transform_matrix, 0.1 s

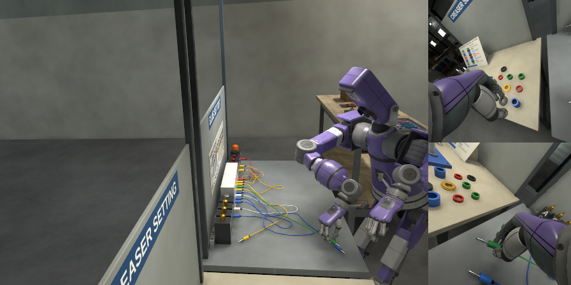R 460 142 77, 0 5 -100, 99 -12 -1, 9, tips 15 33 124, 23 57 125, 6 56 125, -10 42 56. L 461 350 224, 0 0 -100, -98 -18 0, 26, tips 15 -26 124, 23 -67 126, 6 -68 125, -10 -40 66. Base. Camera 1311 1020 899, -36 -88 -32, -92 40 -5
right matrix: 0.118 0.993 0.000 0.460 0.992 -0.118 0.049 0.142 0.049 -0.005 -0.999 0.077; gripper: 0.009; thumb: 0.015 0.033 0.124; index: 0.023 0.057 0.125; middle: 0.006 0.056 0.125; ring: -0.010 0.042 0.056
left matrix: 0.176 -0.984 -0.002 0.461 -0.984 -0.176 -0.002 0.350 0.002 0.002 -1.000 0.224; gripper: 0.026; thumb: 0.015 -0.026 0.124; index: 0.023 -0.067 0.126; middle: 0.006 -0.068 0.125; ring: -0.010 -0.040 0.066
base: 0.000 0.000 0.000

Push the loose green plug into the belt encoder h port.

right matrix: 0.118 0.993 0.000 0.460 0.992 -0.118 0.049 0.131 0.049 -0.005 -0.999 0.080; gripper: 0.000; thumb: 0.016 0.046 0.120; index: 0.022 0.049 0.122; middle: 0.005 0.050 0.122
left gripper: 0.025; index: 0.024 -0.067 0.126
